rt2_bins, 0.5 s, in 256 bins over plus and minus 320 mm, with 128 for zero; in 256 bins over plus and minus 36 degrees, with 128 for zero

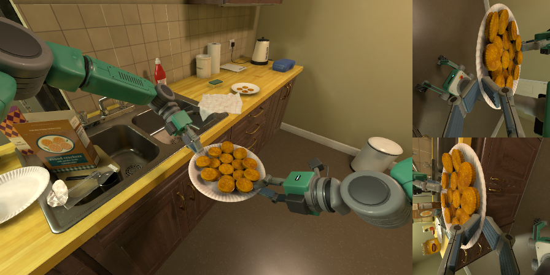R 420 -73 110, 41 68 -61, -32 -52 -79, 4. L 532 119 111, -41 -68 -61, -31 -52 80, 4. Base. Camera 131 16 489, 77 15 -62, 19 -98 0

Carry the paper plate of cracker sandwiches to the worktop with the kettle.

0 128 128 128 128 128 128 255 128 128 128 128 128 128 255 179 100 127
